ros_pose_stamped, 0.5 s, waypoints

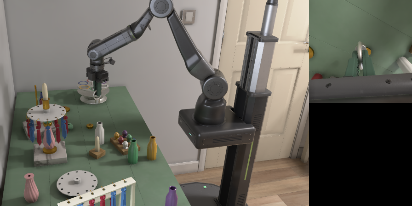R 563 -227 161, 0 0 -100, -52 85 0, 7. Base. Camera 785 1353 867, -28 -86 -43, -96 29 6
pose: {position: {x: 0.5632, y: -0.2270, z: 0.1611}, orientation: {x: -0.272, y: 0.962, z: 0.001, w: 0.001}}
gripper: {position: 0.0071}
base: {forward: 0.0000, left: 0.0000, turn_left: 0.000}

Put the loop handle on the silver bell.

pose: {position: {x: 0.5584, y: -0.3189, z: 0.2133}, orientation: {x: -0.529, y: 0.848, z: 0.000, w: -0.002}}
gripper: {position: 0.0000}
base: {forward: 0.0005, left: -0.0001, turn_left: 0.000}
